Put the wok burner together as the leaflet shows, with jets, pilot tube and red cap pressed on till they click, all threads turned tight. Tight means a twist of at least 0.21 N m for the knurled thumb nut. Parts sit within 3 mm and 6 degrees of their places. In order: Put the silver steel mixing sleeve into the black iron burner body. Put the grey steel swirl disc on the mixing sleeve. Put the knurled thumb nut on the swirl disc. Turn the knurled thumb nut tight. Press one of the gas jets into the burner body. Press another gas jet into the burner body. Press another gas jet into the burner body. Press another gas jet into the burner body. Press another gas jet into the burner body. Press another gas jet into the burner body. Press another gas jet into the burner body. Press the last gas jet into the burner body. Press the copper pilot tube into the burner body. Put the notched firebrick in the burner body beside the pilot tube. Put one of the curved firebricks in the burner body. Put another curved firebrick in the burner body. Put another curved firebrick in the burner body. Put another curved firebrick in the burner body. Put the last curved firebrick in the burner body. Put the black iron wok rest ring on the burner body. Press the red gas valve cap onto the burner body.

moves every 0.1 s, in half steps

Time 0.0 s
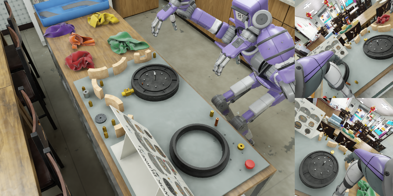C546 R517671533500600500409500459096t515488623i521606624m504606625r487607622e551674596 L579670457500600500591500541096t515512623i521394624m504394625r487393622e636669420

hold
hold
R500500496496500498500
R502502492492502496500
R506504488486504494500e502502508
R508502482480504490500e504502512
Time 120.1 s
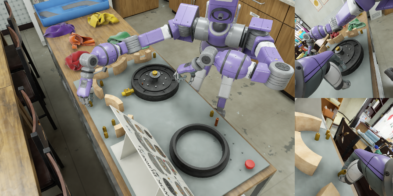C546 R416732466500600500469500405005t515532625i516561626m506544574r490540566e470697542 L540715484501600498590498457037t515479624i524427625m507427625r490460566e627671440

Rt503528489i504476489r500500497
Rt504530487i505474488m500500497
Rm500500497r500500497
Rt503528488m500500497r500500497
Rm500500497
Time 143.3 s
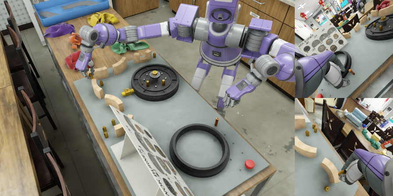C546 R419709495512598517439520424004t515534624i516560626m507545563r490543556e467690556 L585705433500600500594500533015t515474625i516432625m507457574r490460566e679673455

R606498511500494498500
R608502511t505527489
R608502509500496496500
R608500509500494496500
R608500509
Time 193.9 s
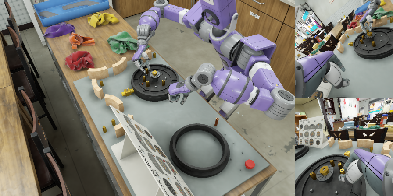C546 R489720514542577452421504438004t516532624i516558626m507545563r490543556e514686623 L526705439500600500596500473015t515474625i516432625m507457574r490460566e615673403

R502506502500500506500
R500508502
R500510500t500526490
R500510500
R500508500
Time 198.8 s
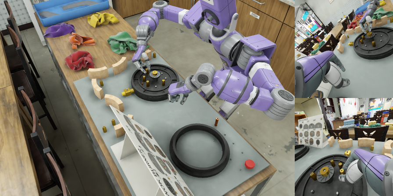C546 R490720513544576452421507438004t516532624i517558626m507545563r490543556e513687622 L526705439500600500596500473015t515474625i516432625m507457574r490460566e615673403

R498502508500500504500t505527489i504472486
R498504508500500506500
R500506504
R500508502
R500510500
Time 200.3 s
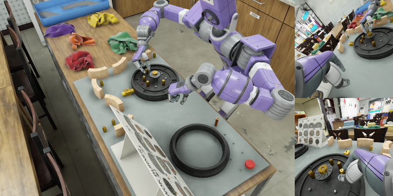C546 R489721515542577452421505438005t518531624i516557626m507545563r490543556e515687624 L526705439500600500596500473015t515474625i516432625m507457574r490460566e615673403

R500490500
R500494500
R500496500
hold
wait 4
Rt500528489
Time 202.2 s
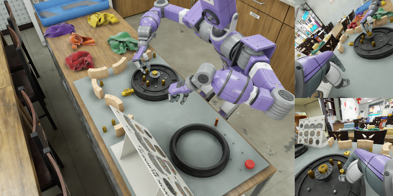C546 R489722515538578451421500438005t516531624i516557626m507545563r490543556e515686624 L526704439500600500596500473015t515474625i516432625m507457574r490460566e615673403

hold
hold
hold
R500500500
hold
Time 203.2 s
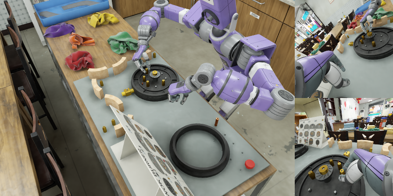C546 R489720515539579452421501438005t516531624i516557626m507545563r490543556e515686624 L526705439500600500596500473015t515474625i516432625m507457574r490460566e615673403

hold
hold
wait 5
R500500500500500498500
R502502500500500494500
R502506498498500494500
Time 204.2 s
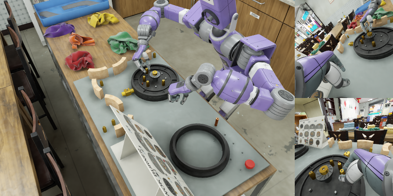C546 R489720515540578452421502438005t516531624i516557626m507545563r490543556e515686624 L526705439500600500596500473015t515474625i516432625m507457574r490460566e615673403

R502508498t500528488i505473487
R502508500500500498500
R500510502
R500510500t504528489
R500510500
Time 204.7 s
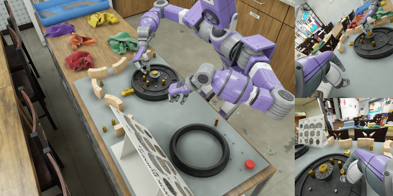C546 R490723514542577451421504438004t511532623i517557626m507545563r490543556e515687624 L526705439500600500596500473015t515474625i516432625m507457574r490460566e615673403

R500510500
R500508500t507528489
R500506500
hold
hold
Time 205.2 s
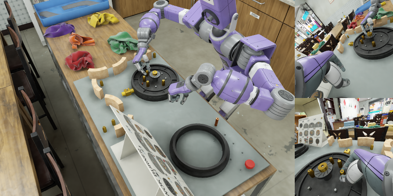C546 R490724514542577451421503438004t512532624i517557626m507545563r490543556e515687624 L526704439500600500596500473015t515474625i516432625m507457574r490460566e615673403

R500500500
Rt507528489
hold
hold
hold
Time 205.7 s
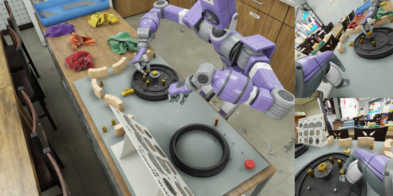C546 R490724514542577451421504438004t513532624i517557626m507545563r490543556e515687624 L526705439500600500596500473015t515474625i516432625m507457574r490460566e615673403

hold
Rt504518494i502483493
Rt500503499i500497499
Rt500499500i500501500
Rt499498500i500501500
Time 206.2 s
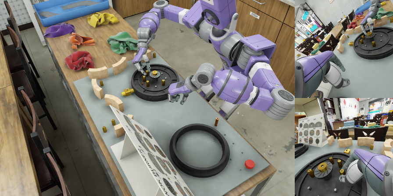C546 R490724514542577451421504438006t514531624i517559626m507545563r490543556e515687624 L526705439500600500596500473015t515474625i516432625m507457574r490460566e615673403

Rt500498500i500501500
Rt500498500i500501500
Rt501493500i500508499m500499503r500499503
Rt501494500i499510498m500500504r500498506
Rt501497500i498508499m500497506r500497507
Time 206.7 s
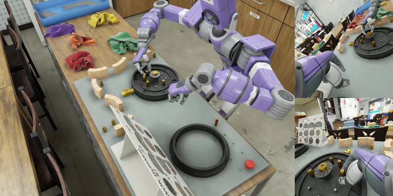C546 R490724514542577451421504438015t514525624i516566625m507544565r490542559e515687624 L526705439500600500596500473015t515474625i516432625m507457574r490460566e615673403

Ri499503500m500499507r500498506
R500500500504500504500i499499501m500500506r500499504
R502498498514500510500t501501500m500500503
R504496496520500516500m500500502r500500502
R502498496524500520500m500500502
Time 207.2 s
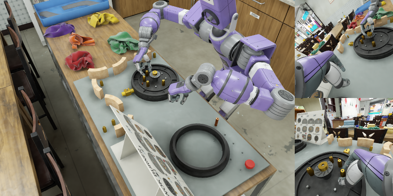C546 R490724514538582456421503439016t515525624i515569626m507543572r490540565e513688622 L526705439500600500596500473015t515474625i516432625m507457574r490460566e615673403

R502498496524498520500
R504498496524498520500
R504498496524500520500
R504498496522500520500
R504498496522500518500
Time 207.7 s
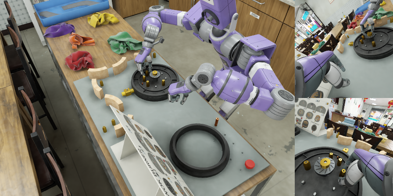C546 R490724514518596478421501439016t515525624i515568626m507543574r490540566e506691614 L526705439500600500596500473015t515474625i516432625m507457574r490460566e615673403

R504498496524500518500
R504500496524498518500
R504500494524498520500
R502500496520500516500
R502500498510500508500
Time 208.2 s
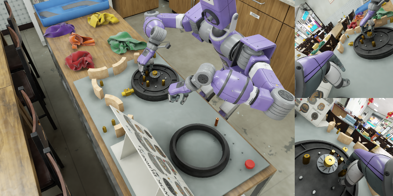C546 R490724514501600499421500439016t515525624i515568626m507543574r490540566e499693603 L526705439500600500596500473015t515474625i516432625m507457574r490460566e615673403

hold
R500500500
hold
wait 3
Rt500503501i500494500
Ri500493500
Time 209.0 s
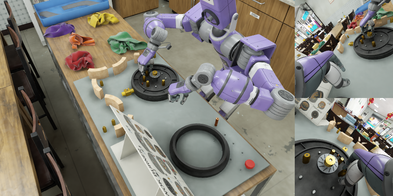C546 R490724514500600500421500438013t515526624i515566626m507543574r490540566e499693602 L526705439500600500596500473015t515474625i516432625m507457574r490460566e615673403

Rt500504500i501493499
Rt500506500i501493500
Ri501494500
Rt500504500i499500500
Rt500503499i501494498
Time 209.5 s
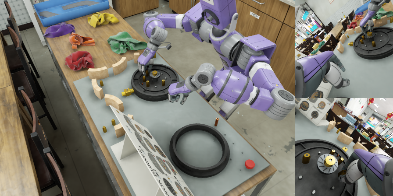C546 R490724514500600500421500438006t515531625i515561626m507543574r490540566e499693602 L526705439500600500596500473015t515474625i516432625m507457574r490460566e615673403

Rt501514495i503484494m500500498r500500498
Rt502524491i505474489m500500497r500500497
Rt502527489i505471487m500500497
Rt503527489i505471486m500500497r500500497
Rm500500497r500500497
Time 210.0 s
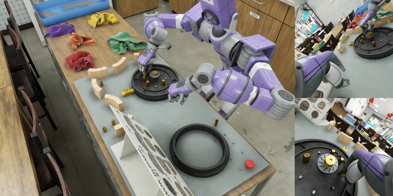C546 R490724514500600500421500438003t515533624i516559626m507543570r490540562e499693602 L526705439500600500596500473015t515474625i516432625m507457574r490460566e615673403

Rm500500497
Rm500500497r500500497
hold
R500504500t505535483i507463479m500500497r500501497
R500512500t507544474i510455469m500500497
R500522502t507545473m500500497r500501498
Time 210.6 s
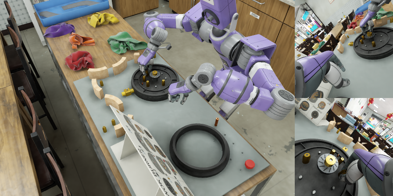C546 R490725514499600499421499438002t515534624i516559626m507544565r490541558e499694602 L526704439500600500596500473015t515474625i516432625m507457574r490460566e615673403

R500530502502500500500i510455468m500501498r500501498
R500534502t507544473i511453468m500501498
hold
R498526500
R496510500e498494500
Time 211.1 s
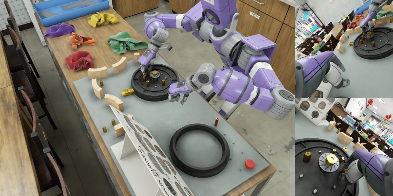C546 R491725514498600499421498438002t516535623i516560625m507545563r490542556e499694603 L526704439500600500596500472015t515474625i516432625m507457574r490460566e615673403

R496498500
R498494500
R498492500
hold
hold
R496494500t503529487i506468485r500501500 L482502500t500502500i500498501
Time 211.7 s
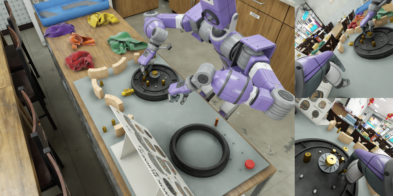C546 R491725514500600500421500438002t516535623i516560625m507545563r490542556e498693602 L526704439500600500596500473015t515474625i516432625m507457574r490460566e615673403

R496496500t500505499i501494499r500501500 L462506500498500500500
Rt500499500i500501500r500499500 L438512497494500502500
R500496502t500500499i500503499r500499500 L420512497492498502500
R500496502t500500499 L408514497492498502500
R500494500t500499499i500502500 L402516497490498504500e414496519
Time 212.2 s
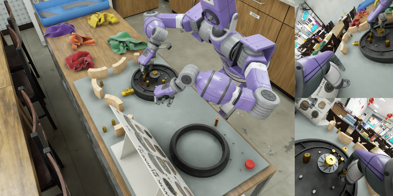C546 R490724514499600500421500438007t516532624i516563625m507545563r490542556e498693602 L508707438500600495596499473018t515476625i516430626m507457574r490460566e598673404

R500480500t499493500i499507500m500499503r500499503 L400516497490498506500e416490525
R500460502t499493500m500499506r500499505 L396514497488498506500
R498444508500494500500t499493501m499500507r500500507 L398516497488496504500
R498440520502486500500m499500506r500499506 L398518497490496504500
R496456534504476502500t500499501m500500503r500499505 L398516497490498506500
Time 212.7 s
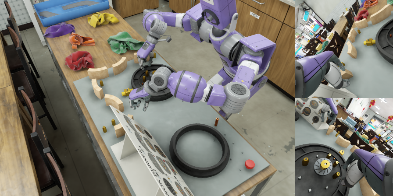C546 R490713516499600501424500434018t515524624i515570625m506544570r490541563e498688603 L480712436497599486597499476018t515476625i516430626m507457574r490460566e574673413

R492478544504466504500m500500502 L400518497488498506500
R492492550504462504500m500500502 L404522497488498504500
R492498552504462504500m500500502 L408522497490498504500e429506567
R494500552504464504500m500500502 L426522497492498504500e441506562
R496500554502464506500m500500502 L444520498492498504500e458508552
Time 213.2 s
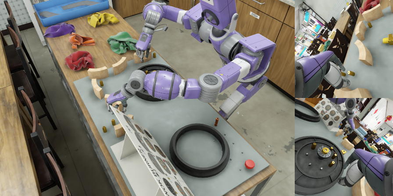C546 R488710529494600504450500413018t515524625i515570625m506543572r490540566e510683620 L455717435495597477597499477018t515476625i516430626m507457574r490460566e554675430

R500500554502462506500 L464518498
R502502552502462506500 L480516498
R508500552502462506500 L490512498
R512500554502462506500 L496508500
R518502550502462506500 L498504500
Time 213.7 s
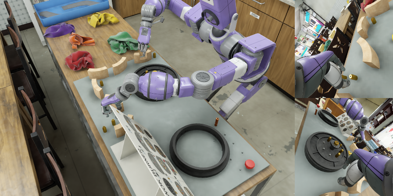C546 R488710544487599501484499401018t515524625i515570625m506543574r490540566e527675633 L450721434494597475598500478018t515476625i516430626m507457574r490460566e549677436

R520502550502462506500
R524500548500462506500
R528500546500462506500e548490518
R530502544500462506500
R530502544500462506500
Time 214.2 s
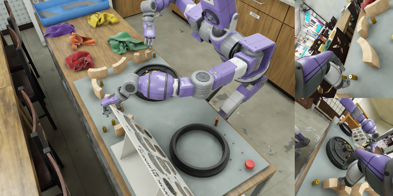C546 R495710557481598495519499402018t515524625i515570625m506543574r490540566e542671639 L449721434494597475598500478018t515476625i516430626m507457574r490460566e549677436

R530510544500462506500
R528520540500462506500
R522532530498464504500
R516540522498466504500
R508536512500478504500
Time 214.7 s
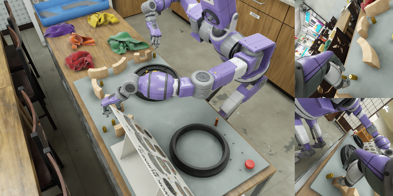C546 R501716566479597487552499414018t515524625i515570625m506543574r490540566e549670641 L449722434494597475598500478018t515476625i516430626m507457574r490460566e549677436

R504528506500488502500
R500518502500494500500
R500512500
hold
R500502500
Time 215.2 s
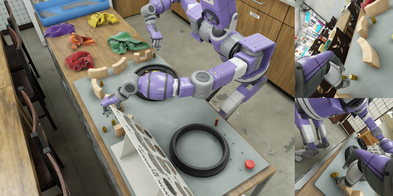C546 R502721567479597485557500418018t515524625i515570625m506543574r490540566e549670641 L449721434494597475598500478018t515476625i516430626m507457574r490460566e549677436

hold
hold
L502512500
L502526500
L500536500
L500540500t500496500i499505500
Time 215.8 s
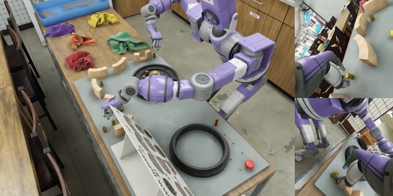C546 R502721567479597485557500418018t515524625i515570625m506543574r490540566e549670641 L450727434494597475598500478018t515476625i516430626m507457574r490460566e549680436

L500536500t500494500i500507500
L500526500t500494500i500507500
Lt500494500i501508500
L500504500t500495500i501508500
Lt500495500
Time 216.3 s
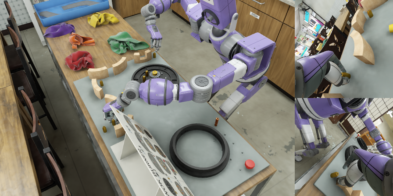C546 R502721567479597485557500418018t515524625i515570625m506543574r490540566e549670641 L450732435494597475598500478006t515469625i516440627m507457574r490460566e549683436

Lt500495498i501508497
Lt502483494i503517493m500500498r500500498
Lt503474489i504525488m500500497r500500497
Lt503471488i505527487
Li504528487m500500497r500500497
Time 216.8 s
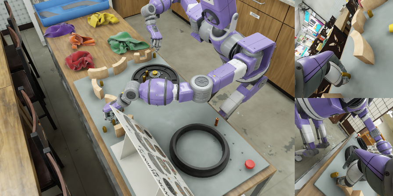C546 R502721567479597485557500418018t515524625i515570625m506543574r490540566e549670641 L450732435494597475598500478004t515467624i517442626m507457571r490460563e549683436

Lm500500497r500500497
Lt504472489m500500497
Lm500500497r500500497
hold
L500496500m500500497r500499497
L500480500
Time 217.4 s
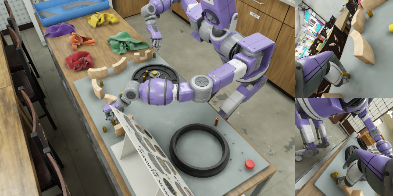C546 R502721567479597485557500418018t515524625i515570625m506543574r490540566e549670641 L450732435494597475598500478004t515467624i516441626m507456567r490459559e549683436

L502458502500502500500m500500497r500499498
L512434510500512500500
L522416520500522500500
L538418536500530500500m500499499r500499499e528458466
L554432552500534500500
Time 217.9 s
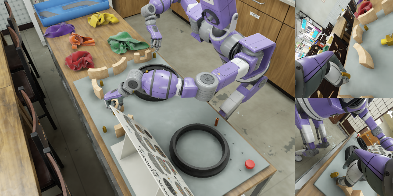C546 R502721567479597485557500418018t515524625i515570625m506543574r490540566e549670641 L453716438491597475594500467004t515467624i516441626m507456564r490458557e553675431

L565448563500538498500
L569464569502538498500
L573476575502538498500
L575486575500538498500e532494472
L577492577502538498500e528496476
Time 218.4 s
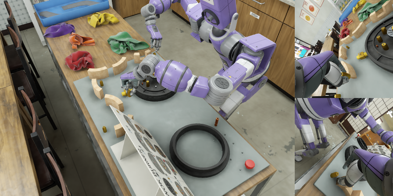C546 R502721567479597485557500418018t515524625i515570625m506543574r490540566e549670641 L471705456483596480577500436004t515467624i516441626m507455563r490457556e564672421

L577498577502538498500e524502480
L577500577502540498500
L577502577502540498500
L575504577500538498500
L575506577500538498500t505473489r500499500e504506496
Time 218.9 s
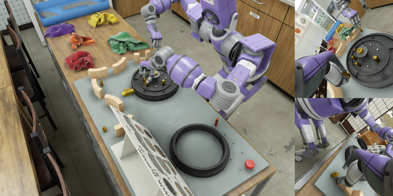C546 R502721567479597485557500418018t515524625i515570625m506543574r490540566e549670641 L493704479477596487547500412004t515467624i516441626m507455563r490457556e568673417

L575510577502538498500e500504500
L575518575502538498500
L573526575502538500500
L565536569500536500500
L550542550500528498500
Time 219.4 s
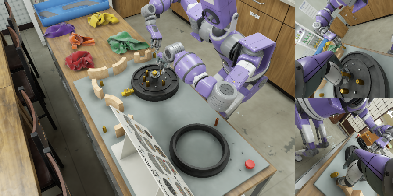C546 R502721567479597485557500418018t515524625i515570625m506543574r490540566e549670641 L512710500473596496513500401004t516467624i516442626m507455563r490457556e566677418

L534546534502520498500
L518538518e496518504
L508528508500504500500
L502518500
L500510500
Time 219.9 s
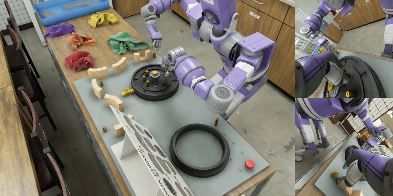C546 R502721567479597485557500418018t515524625i515570625m506543574r490540566e549670641 L517719505474597499503500400004t516468624i516442626m507455563r490457556e565682419

L500504500
L500502500
hold
hold
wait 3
L500500500502500498500
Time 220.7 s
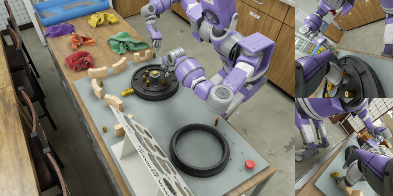C546 R502721567479597485557500418018t515524625i515570625m506543574r490540566e549670641 L517720505474597499504500400004t516468624i516442626m507455563r490457556e565682419

L498504498504500498500
L498508496
L500508498502500500500
L500508500
L500508500
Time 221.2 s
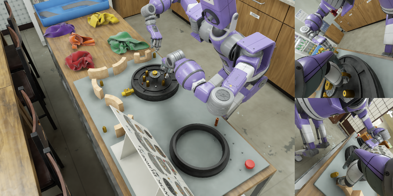C546 R502721567479597485557500418018t515524625i515570625m506543574r490540566e549670641 L517722505475597501504502400004t516467624i516442626m507455563r490457556e566684418

L500508500
L500510500
L500510500
L500510500
L500506500
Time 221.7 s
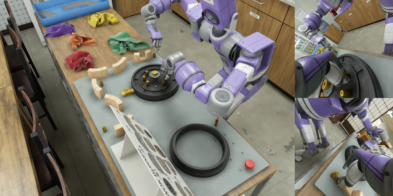C546 R502721567479597485557500418018t515524625i515570625m506543574r490540566e549670641 L517724505475597501504502400004t516467624i516442626m507455563r490457556e567686418

hold
L500500500t502472488
hold
hold
hold
hold
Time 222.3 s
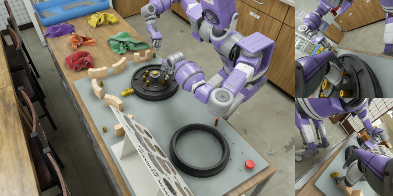C546 R502721567479597485557500418018t515524625i515570625m506543574r490540566e549670641 L517724505475597501504502400004t516467624i516441626m507455563r490457556e567686418

hold
L500510500t503469486i506533483
L500520500t504464482i508537478
L500528500t505463482i508538478
L500534500t505463481i508538477
L498532498t506461480i509539476
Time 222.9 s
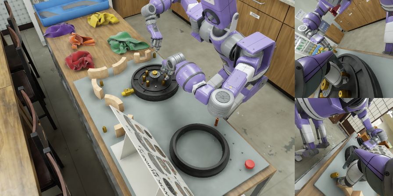C546 R502721567479597485557500418018t515524625i515570625m506543574r490540566e549670641 L517726505473596502504503400004t514467624i516442625m507455563r490457556e567687418

L498528498t507460479i509540475
L498502498
L498488498
L498484498
L500482498t505462480i508538477
